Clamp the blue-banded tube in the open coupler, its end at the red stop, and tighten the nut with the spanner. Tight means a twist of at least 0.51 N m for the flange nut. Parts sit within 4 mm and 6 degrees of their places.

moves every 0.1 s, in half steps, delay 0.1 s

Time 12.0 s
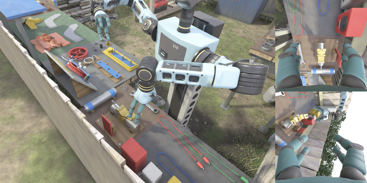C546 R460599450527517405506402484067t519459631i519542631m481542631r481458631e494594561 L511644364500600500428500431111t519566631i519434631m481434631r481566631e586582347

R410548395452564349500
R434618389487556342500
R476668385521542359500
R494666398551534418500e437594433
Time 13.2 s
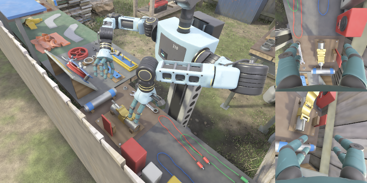C546 R462644419499571429468433433067t519459631i519542631m481542631r481458631e464622535 L511644364500600500428500431111t519566631i519434631m481434631r481566631e586583347

R578516592584386539500e480422438
R562500599576392530500e488424445
R546488597568404522500e494430451
R534480589559416513500e499438461
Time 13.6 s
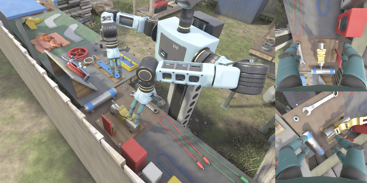C546 R475648435511596473531471410067t519459631i519542631m481542631r481458631e460611525 L511644364500600500428501431111t519566631i519434631m481434631r481566631e586582347

R522476574550432508500e501446467
R515478559539448503500e503458474
R509482541527464501500e502472482
R506488525516480502500
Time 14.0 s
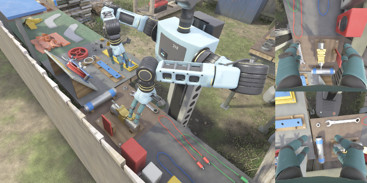C546 R479645447511599504565496424067t519459631i519542631m481542631r481458631e460602520 L511644364500600500428501431111t519566631i519434631m481434631r481566631e586582347

hold
hold
hold
hold
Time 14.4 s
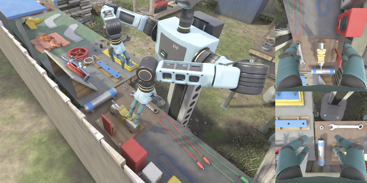C546 R479644449510599510569500428067t519459631i519542631m481542631r481458631e460599519 L511644364500600500428501431111t519566631i519434631m481434631r481566631e586582347

R497506497
R492516493
R481536482
R472554473
R460574462
